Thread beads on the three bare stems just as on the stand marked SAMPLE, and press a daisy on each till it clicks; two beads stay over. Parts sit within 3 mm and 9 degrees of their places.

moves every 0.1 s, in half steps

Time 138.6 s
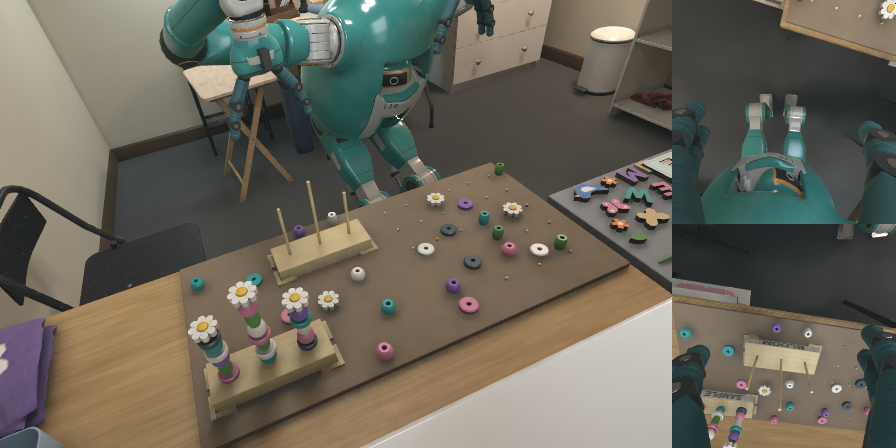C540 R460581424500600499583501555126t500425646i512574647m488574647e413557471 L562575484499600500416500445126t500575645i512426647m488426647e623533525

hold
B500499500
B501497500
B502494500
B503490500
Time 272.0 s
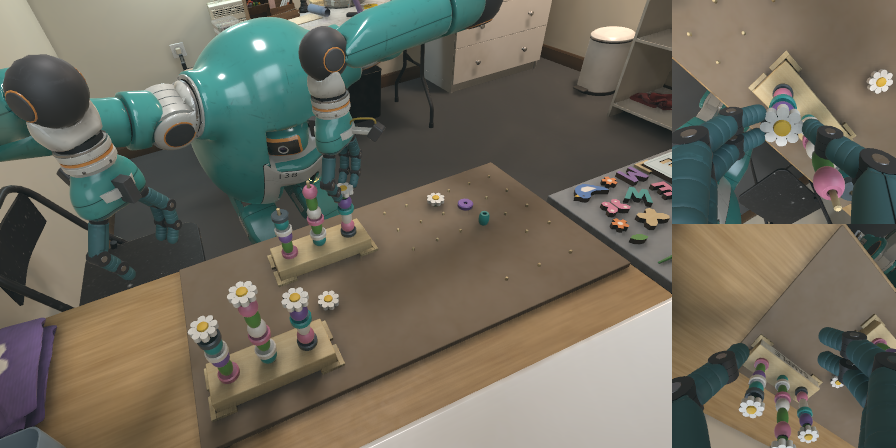C540 R422591350500600500540501591060t500461645i512538647m488538646e356555380 L491606398500600500460500408033t500525645i512476646m488475646e553545439

Lt500503500i500497500m500497500
hold
L500498500i500498500m500498500
L503486501500502500500
L505470503500504500500t500502500i500497500m500498500e502480512
L518458509500504500500t500503500i500497500m500497500
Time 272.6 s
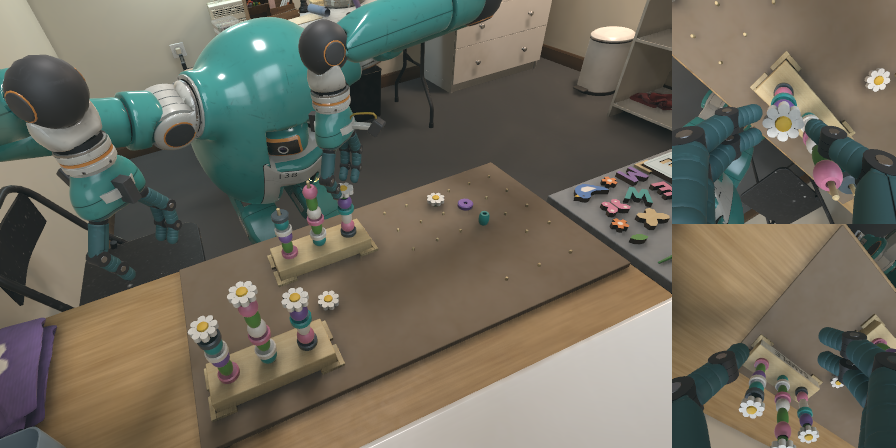C540 R422591350500600500540500591060t500461645i512538647m488538646e356555380 L491603398500600500459500409037t500527645i512473646m488473646e553543440

L535458518500504500500
L559474531500506500500t500502500i500498500
L576496540500506500500
L585520546500506500500
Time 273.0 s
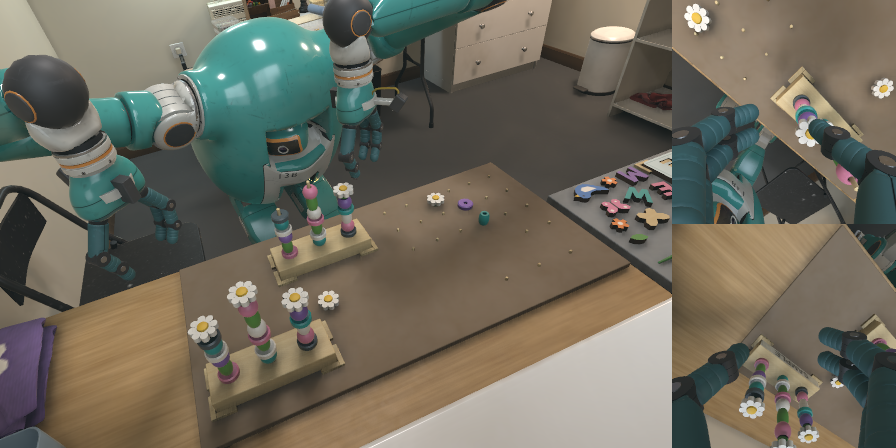C540 R422591350500600500540500591060t500461645i512538647m488538646e356555380 L503597404500600500455500411043t500530645i512470646m488471646e562542449

L587536545500506500500
L584548544502506499500e561528570
L582554543502506499500
L579560541
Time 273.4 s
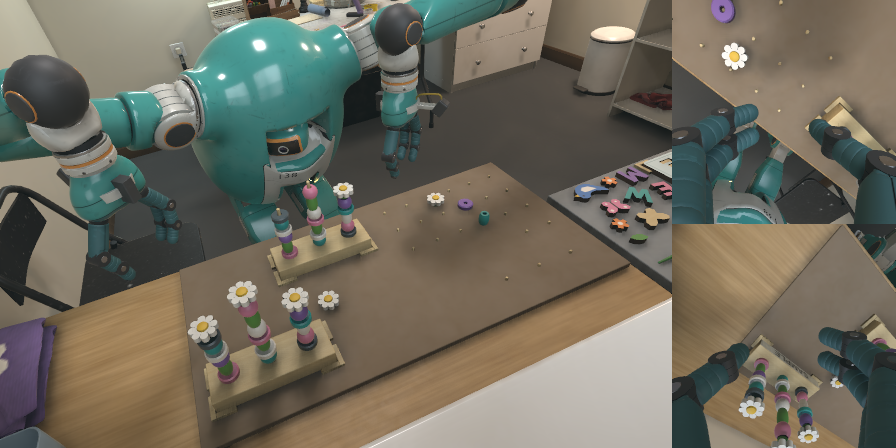C540 R422591350500600500540500591060t500461645i512538647m488538646e356555380 L521607414500600500451500413043t500530645i512470646m488470646e576549465

L575564541500504500500
L567570537500506500500
L557570532500506500500
L538558519500506500500
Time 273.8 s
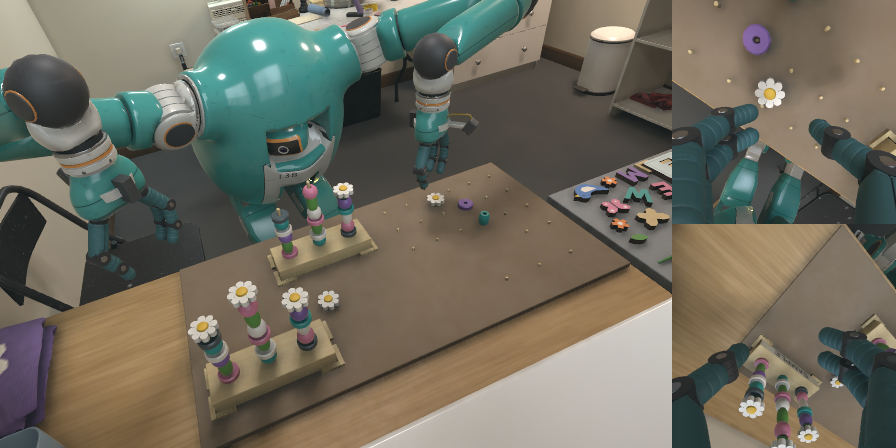C540 R422591350500600500540500591060t500461645i512538647m488538646e356555380 L536622422500600500448500414043t500530645i512470646m488470646e584557479

L520540508e507514515
L508520504e501502504
hold
L500500500
